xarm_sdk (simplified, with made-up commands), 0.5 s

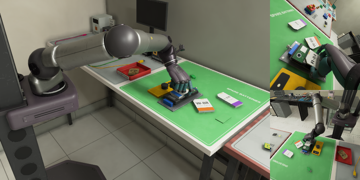R 567 -209 32, 0 0 -100, 13 -99 0, 32, tips 15 15 111, 15 80 113, 6 45 63, -11 43 56, -22 42 51. Camera -61 -857 572, 44 74 -51, 85 -52 0
arm.set_servo_cartesian([567.2, -209.3, 31.6, 179.8, 0.0, 7.6])
arm.set_gripper_position(286)
arm.move_thumb(15.0, 14.7, 111.1)
arm.move_index(14.9, 79.6, 113.0)
arm.move_middle(6.3, 44.6, 63.1)
arm.move_ring(-10.5, 43.3, 55.7)
arm.move_little(-22.0, 41.7, 51.1)

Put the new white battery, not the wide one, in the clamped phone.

arm.set_servo_cartesian([566.8, -209.1, 45.4, 179.8, 0.0, 7.6])
arm.set_gripper_position(281)
arm.move_thumb(15.3, 15.3, 109.1)
arm.move_index(15.9, 78.1, 107.8)
arm.move_middle(6.3, 43.6, 74.1)
arm.move_ring(-9.5, 40.3, 65.7)
arm.move_little(-21.0, 38.7, 59.1)
